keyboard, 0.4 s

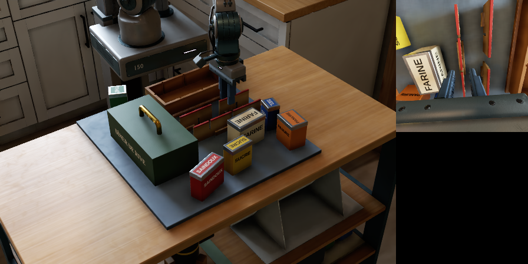R 56 892 1334, 0 100 0, -56 0 83, 26. Base. Camera 1015, -2 60 80, 100 3 0

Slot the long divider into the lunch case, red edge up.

> f13
